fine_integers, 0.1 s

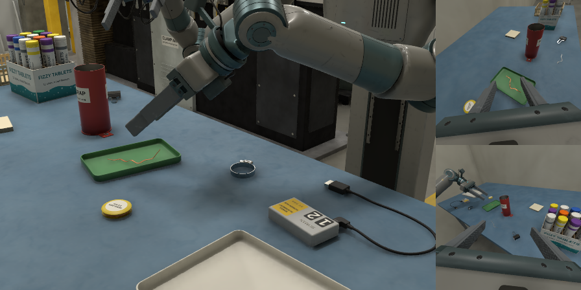R 512 -456 183, 76 45 -47, 37 -89 -25, 128. L 815 -69 92, 25 -70 -67, -94 -34 0, 67. Camera 1336 536 383, -70 -60 -40, -65 76 -2
51179,-45610,18301,-23682,-2924,-13204,12800,81524,-6944,9221,20481,-14464,9188,6710

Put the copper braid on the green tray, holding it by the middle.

51175,-45643,18283,-23692,-2931,-13216,12800,80632,-4641,12550,20432,-14509,9117,7511
